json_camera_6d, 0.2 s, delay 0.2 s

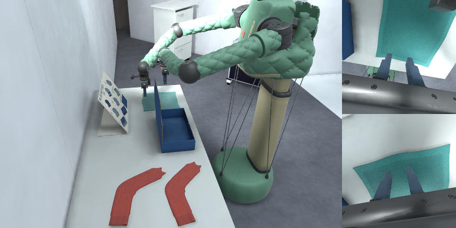R -196 -153 1956, 0 84 54, -11 -54 83, 32. L -44 -235 1870, 0 84 54, -13 -54 83, 32. Base. Camera 1013, 0 -84 -55
{"right": {"position": [-0.196, -0.153, 1.956], "rotation": [-0.994, 0.064, -0.094, -0.114, -0.539, 0.835], "gripper": 0.032}, "left": {"position": [-0.044, -0.235, 1.870], "rotation": [-0.992, 0.068, -0.107, -0.127, -0.537, 0.834], "gripper": 0.032}, "base": [0.000, 0.000, 0.000]}

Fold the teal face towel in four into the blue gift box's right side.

{"right": {"position": [-0.196, -0.152, 1.956], "rotation": [-0.993, 0.063, -0.095, -0.114, -0.540, 0.834], "gripper": 0.032}, "left": {"position": [0.010, -0.183, 1.953], "rotation": [-0.993, 0.066, -0.099, -0.118, -0.538, 0.835], "gripper": 0.032}, "base": [0.000, 0.000, 0.000]}
